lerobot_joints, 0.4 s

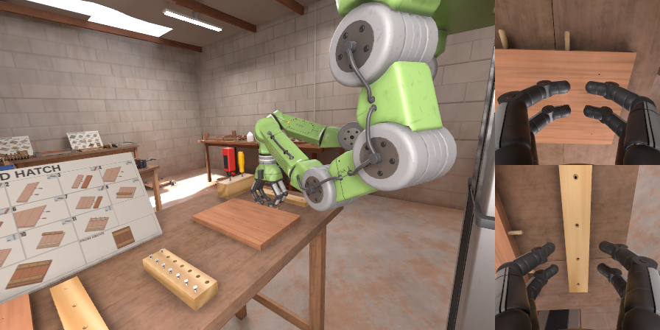R joints -4 -11 85 33 128 137 -136, 522 -164 84, -1 0 -100, -4 -100 0, 60, tips 18 -38 147, 18 38 147, -18 38 147, -18 -38 146. L joints -25 -16 62 71 111 159 136, 433 32 58, 0 0 -100, -100 1 0, 18, tips 19 17 131, 18 -17 131, -18 -16 131, -18 16 130. Torso joints 690. Base. Camera -12 627 364, 65 -73 -21, -75 -66 -6
{"right_j1.pos": -4.4, "right_j2.pos": -10.6, "right_j3.pos": 84.9, "right_j4.pos": 33.0, "right_j5.pos": 127.9, "right_j6.pos": 137.4, "right_j7.pos": -135.6, "right_grip.pos": 48, "right_thumb_x.pos": 18.4, "right_thumb_y.pos": -38.1, "right_thumb_z.pos": 146.6, "right_index_x.pos": 18.4, "right_index_y.pos": 38.0, "right_index_z.pos": 146.7, "right_middle_x.pos": -18.4, "right_middle_y.pos": 37.6, "right_middle_z.pos": 146.8, "right_ring_x.pos": -18.4, "right_ring_y.pos": -37.6, "right_ring_z.pos": 146.4, "left_j1.pos": -25.3, "left_j2.pos": -16.4, "left_j3.pos": 62.5, "left_j4.pos": 70.9, "left_j5.pos": 110.6, "left_j6.pos": 158.6, "left_j7.pos": 135.6, "left_grip.pos": 14, "left_thumb_x.pos": 18.6, "left_thumb_y.pos": 16.9, "left_thumb_z.pos": 130.7, "left_index_x.pos": 18.4, "left_index_y.pos": -16.9, "left_index_z.pos": 130.7, "left_middle_x.pos": -18.4, "left_middle_y.pos": -16.3, "left_middle_z.pos": 130.6, "left_ring_x.pos": -18.4, "left_ring_y.pos": 16.5, "left_ring_z.pos": 130.5, "t1.pos": 689.8, "forward.pos": 0.0, "left.pos": 0.0, "turn_left.pos": 0.0}

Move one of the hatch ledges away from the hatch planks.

{"right_j1.pos": -4.3, "right_j2.pos": -11.0, "right_j3.pos": 78.8, "right_j4.pos": 36.3, "right_j5.pos": 131.9, "right_j6.pos": 131.6, "right_j7.pos": -131.6, "right_grip.pos": 48, "right_thumb_x.pos": 18.4, "right_thumb_y.pos": -38.0, "right_thumb_z.pos": 146.6, "right_index_x.pos": 18.4, "right_index_y.pos": 38.6, "right_index_z.pos": 146.9, "right_middle_x.pos": -18.4, "right_middle_y.pos": 37.8, "right_middle_z.pos": 146.6, "right_ring_x.pos": -18.4, "right_ring_y.pos": -38.0, "right_ring_z.pos": 146.4, "left_j1.pos": -25.3, "left_j2.pos": -16.4, "left_j3.pos": 62.4, "left_j4.pos": 70.9, "left_j5.pos": 110.7, "left_j6.pos": 158.6, "left_j7.pos": 135.6, "left_grip.pos": 14, "left_thumb_x.pos": 18.6, "left_thumb_y.pos": 17.1, "left_thumb_z.pos": 131.0, "left_index_x.pos": 18.4, "left_index_y.pos": -16.7, "left_index_z.pos": 130.7, "left_middle_x.pos": -18.4, "left_middle_y.pos": -16.3, "left_middle_z.pos": 130.4, "left_ring_x.pos": -18.4, "left_ring_y.pos": 16.5, "left_ring_z.pos": 130.3, "t1.pos": 689.8, "forward.pos": 0.1, "left.pos": 0.1, "turn_left.pos": 0.0}
